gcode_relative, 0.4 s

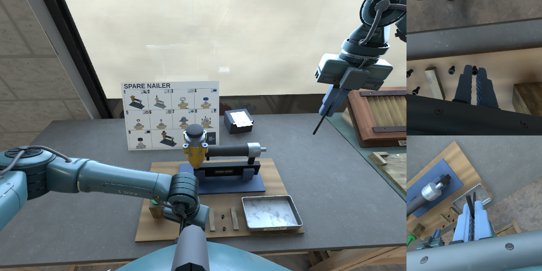R 452 -327 353, 0 1 -100, -39 -92 -1, 4. L 311 28 45, 0 0 -100, 33 94 0, 9. Base. Head -3 42. Camera 113 -4 593, 74 -4 -67, -5 -100 0

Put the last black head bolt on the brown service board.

T1 G91 G1 X0.0 Y0.0 Z0.0 A0.0 B0.0 C0.0 S0.4
T2 G91 G1 X-0.1 Y-0.8 Z-7.1 A0.0 B0.0 C-0.3 S6.7
